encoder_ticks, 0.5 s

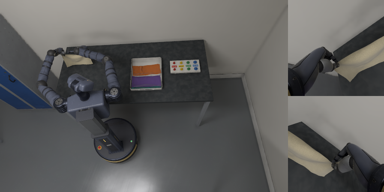R joints 95 -2 -90 58 53 -78 73, 697 58 192, 11 -2 -99, 98 -16 12, 0, tips 14 33 124, 18 44 123, 6 45 62, -10 43 56, -22 42 51. L joints 81 41 -66 70 65 -63 19, 728 278 191, 11 -2 -99, -98 16 -11, 0, tips 16 -48 124, 15 -63 125, 6 -45 63, -10 -43 56, -22 -42 51. Torso joints 679. Base. Camera -742 -450 1734, 47 0 -88, -18 -98 -9
3131,2028,1022,2708,2654,1164,2880,0,14,33,124,18,44,123,6,45,62,-10,43,56,-22,42,51,2975,2516,1294,2849,2782,1329,2259,0,16,-48,124,15,-63,125,6,-45,63,-10,-43,56,-22,-42,51,679,0,0,2048

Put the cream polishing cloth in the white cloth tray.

3128,2185,1031,2815,2673,1239,2780,0,17,51,118,20,31,117,6,45,62,-10,43,56,-22,42,51,2986,2435,1265,2925,2642,1251,2496,0,17,-62,118,17,-47,120,6,-45,63,-10,-43,56,-21,-41,51,679,0,0,2048
